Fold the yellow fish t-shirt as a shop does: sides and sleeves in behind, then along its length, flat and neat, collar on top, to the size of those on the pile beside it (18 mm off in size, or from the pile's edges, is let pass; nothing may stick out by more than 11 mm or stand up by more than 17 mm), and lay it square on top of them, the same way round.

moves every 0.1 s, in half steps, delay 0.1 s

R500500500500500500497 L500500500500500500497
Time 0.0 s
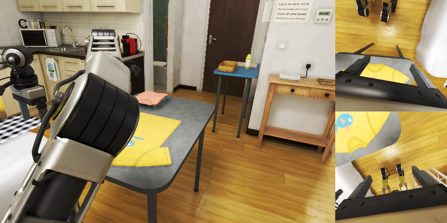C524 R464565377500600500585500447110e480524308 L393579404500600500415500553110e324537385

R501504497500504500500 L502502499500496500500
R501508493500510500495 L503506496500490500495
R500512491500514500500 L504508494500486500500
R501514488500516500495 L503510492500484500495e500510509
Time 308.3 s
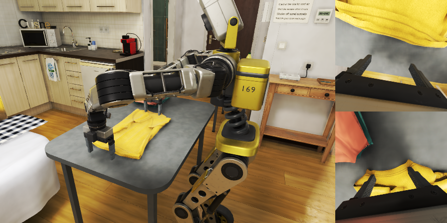C524 R480632545499600499588500453088e541551574 L436624428500600500591500458105e469536373

L532482536500500500500
L536490544
L544496560
L552500572e479490547
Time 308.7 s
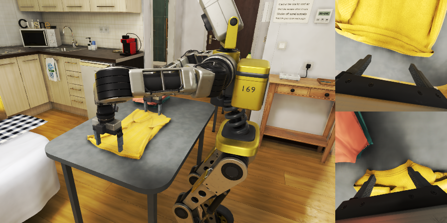C524 R480632545500600499588500453088e541551574 L445621437500600500591500458105e467535377

L553502574
L549500569
L536504553
L523508536
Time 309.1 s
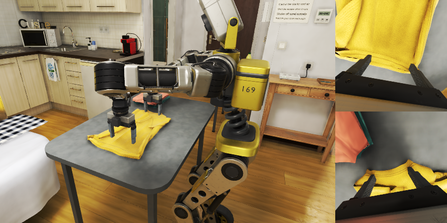C524 R480632545499600499588500453088e541551574 L455622452500600500591500458105e463534388

L512516523
L509526518
L506532512
L505532509
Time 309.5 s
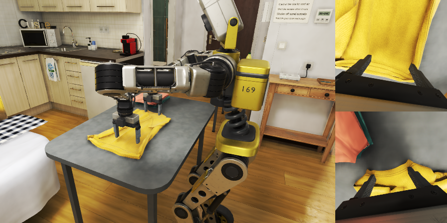C524 R480632545500600499588500453088e541551574 L457627456500600500591500458105e462537393

L503530505
L501526502
L500514496
L496504488
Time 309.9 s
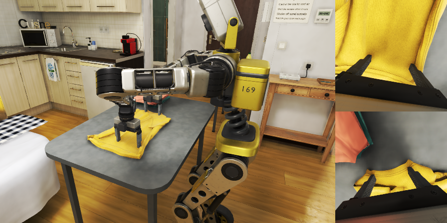C524 R480632545500600499588500453088e541551574 L458632456500600500591500458105e461540394

L494500483
L492500479
L492500475
L491502473
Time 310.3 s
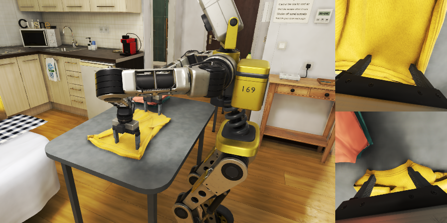C524 R480632545499600499588500453088e541551574 L456632452500600500591500458105e462540390

L490502471e507492474
L489500470e508490476
L490500467
L489502465
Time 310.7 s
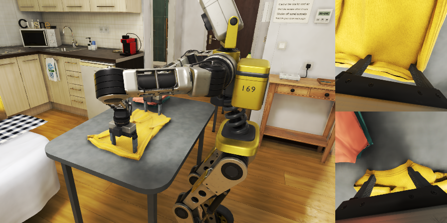C524 R480632545499600499588500453088e541551574 L454632445500600500591500458105e464538385

L487500466e511508465
L487500466e517512462
L488502463e516510465
L486502464
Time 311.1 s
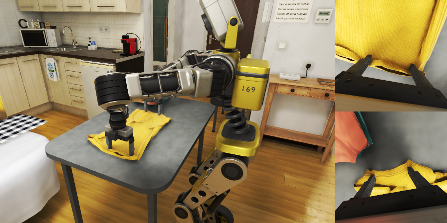C524 R480632545499600499588500453088e541551574 L451632437500600501591500458105e467540377

L487502466
L488502468
L487500471
L488500472
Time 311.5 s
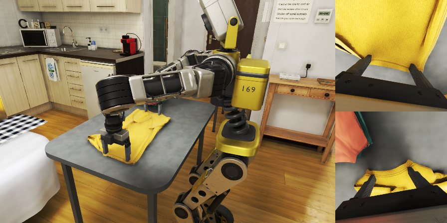C524 R480632545499600499588500453088e541551574 L449632430500600501590500457105e470540372

L490502476
L492502479
L492500484
L493498486
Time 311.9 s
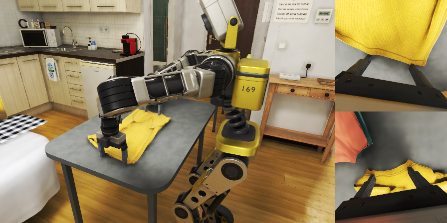C524 R480632545499600499588500453088e541551574 L447632426500600500591500458105e472540369

L491488491
L488474495
L484462495
L483458493
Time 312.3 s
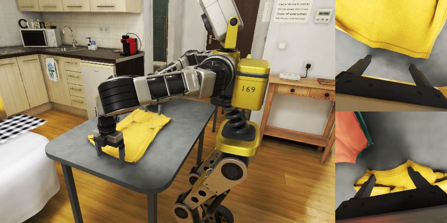C524 R480632545499600499588500453088e541551574 L444627424500600500591500458105e473539366

L484462495
L487470496
L492482497
hold
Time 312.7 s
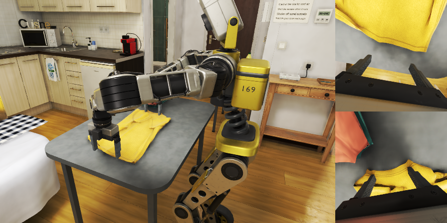C524 R480632545499600499588500453088e541551574 L441620423500600500591500457105e474537365

hold
hold
L489500514501504502496
L478500531501508502490e480492531
L471498544501512502500
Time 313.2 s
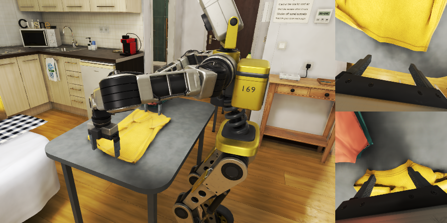C524 R480632545499600499588500453088e541551574 L439620426499600501589501455095e472536368

L467496550499514503492
L465498554499516503500
L460498558501518502490
L459498561501520502500
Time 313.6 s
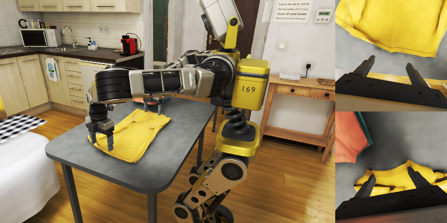C524 R480632545500600499588500453088e541551574 L432620437498600501583502445077e466536380

L458498562500522504490
L458498564500524504500
L458498562502524504488
L460500558502524504500
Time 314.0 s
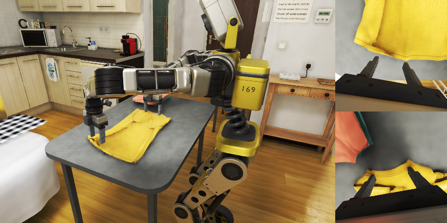C524 R480632545500600499588500453088e541551574 L424619450496600501574504432055e461538394

L463500555500526504492
L466502551500526504500
L469506545500524504495
L471516540499520503500
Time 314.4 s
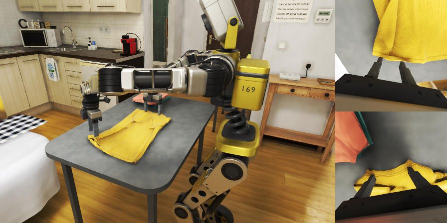C524 R480632545499600499588500453088e541551574 L416619461494600503559506420042e460542407

L473526536499520503495
L480530531501520502500
L485530523500516500500
L491528513498510501500
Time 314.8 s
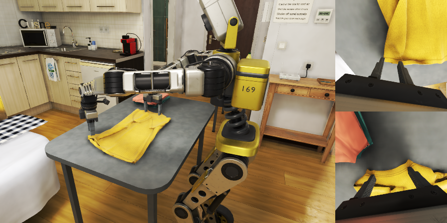C524 R480632545500600499588500453088e541551574 L411625468494600503547506412037e461548418

L496524506
L496520502
L499518503
L499514503
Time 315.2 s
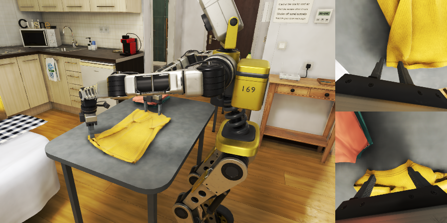C524 R480632545499600499588500453088e541551574 L410630470494600503544505410037e462551421

L498512501
L500508500
hold
hold
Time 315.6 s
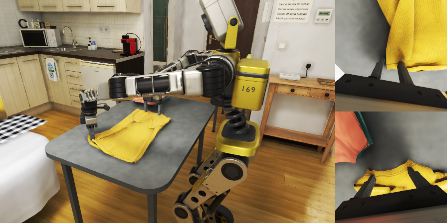C524 R480632545499600499588500453088e541551574 L410632470493600503544505410037e462552421

hold
L501504502500502500493
L501504502502502499487
hold
hold
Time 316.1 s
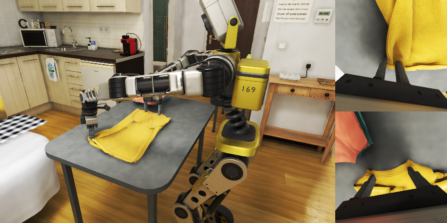C524 R480632545499600499588500453088e541551574 L410632470494600503543506410024e462552421

hold
L498504501500500500492
hold
hold
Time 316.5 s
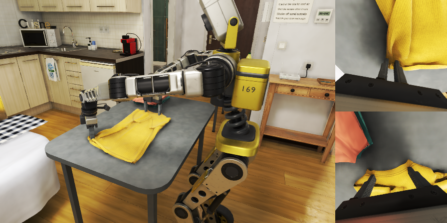C524 R480632545499600499588500453088e541551574 L410632470494600503543506410016e462552421

hold
L501502502500500500493
hold
hold
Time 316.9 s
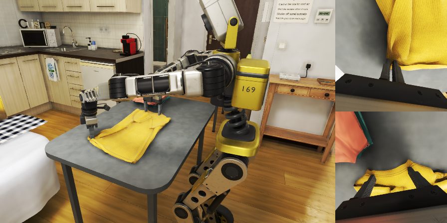C524 R480632545499600499588500453088e541551574 L410632470494600503543506410008e462552421

L500502500500500500495
hold
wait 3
L493494499501496502500
L487486496502492504500
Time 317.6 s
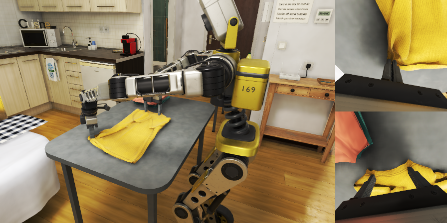C524 R480632545499600499588500453088e541551574 L410632470494600503544506410002e462552421

L483484493503488505500
L480486492505486504500
L478492491505484504500
L478496491505482506500
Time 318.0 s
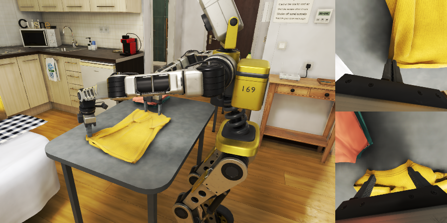C524 R480632545499600499588500453088e541551574 L406629468490599505552510415002e462551419

L477498489507480505500
L476498488508480507500
L476498488508478507500
L476498488505478506500
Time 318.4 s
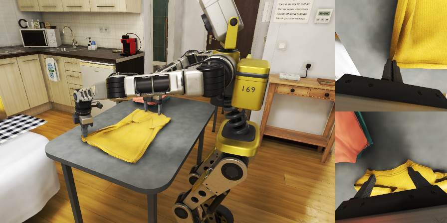C524 R480632545500600499588500453088e541551574 L401628466484598508563516424002e461551416

L476500488507476505500
L479502486508476507500
L481500485507478505500
L482500487509478504500
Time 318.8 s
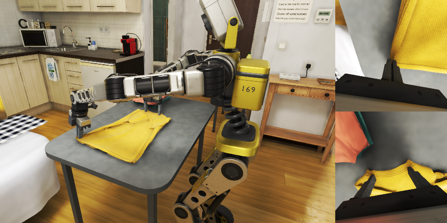C524 R480632545500600499588500453088e541551574 L397628463478597510575523438002e461551414

L483502489508478503500
L485504488506480504500
L487504491506484504500
L488504490505486502500
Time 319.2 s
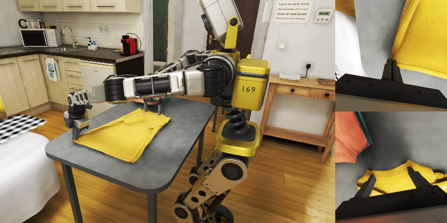C524 R480632545499600499588500453088e541551574 L393629460474596513583529452002e461551412

L491504491505488502500
L493502495504490503500
L495502496
L499500498500498500500
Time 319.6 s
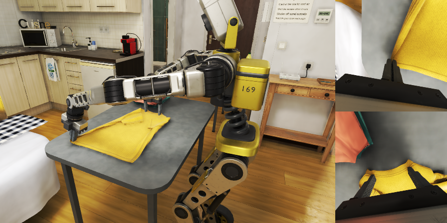C524 R480632545499600499588500453088e541551574 L392629459472595514586531459002e461552411

hold
hold
hold
R501496502502502499497 L498502501
R500486500502502499493
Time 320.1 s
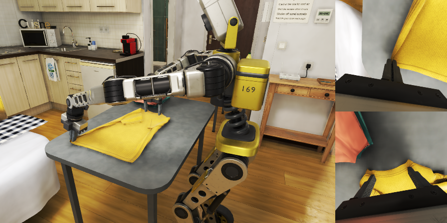C524 R480632545500600499588500452088e541550574 L392629459472595513586531459002e461552411

R498474496500504500500
R496468493500506500496
R494472492502508499500
R489480488502510499488 L500500500
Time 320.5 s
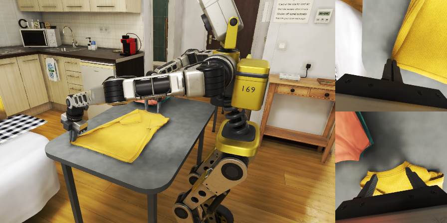C524 R480627544500600500586500449077e541548574 L391629459472595513586531459002e461552411

R482486478500520500500
R474490466500532500487
R467494456500538500500
R461498450500538500487
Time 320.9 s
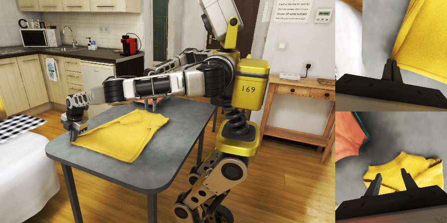C524 R475624538500600500575500434052e535548570 L391629459472595513586531459002e461552411

R461498450500538500500
R465498453500536500494
R473502464500530500500
R482506478500524500500
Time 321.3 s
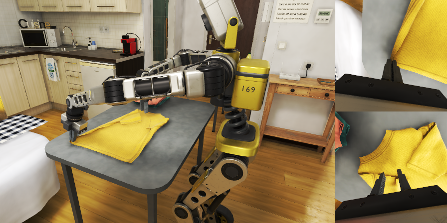C524 R467623528500600500555500416033e526549563 L391629459472595513586531459002e461552411

R488514486501516502500
R492522488501510502500
R494528492500508500500
R495528494500506500500
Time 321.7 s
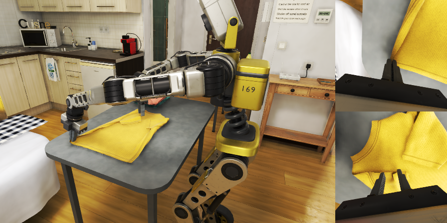C524 R465627525500600501544501410033e524552560 L391629459472595513586531459002e461552411

R498524496500506500500
R499520498
R500512500500502500497
R500504500500502500496
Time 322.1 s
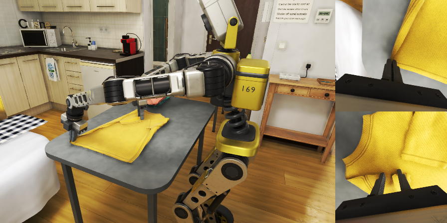C524 R464632524501600501541500409032e523554558 L391629459472595513586531459002e461552411

hold
R500502500500500500492
hold
R500502500500500500494
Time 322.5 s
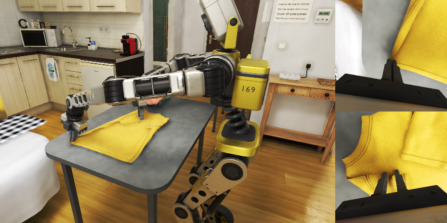C524 R464632524500600501540501409022e523554558 L391629459472595513586531459002e461552411

hold
R500502500500500500493
hold
R500502500500500500495
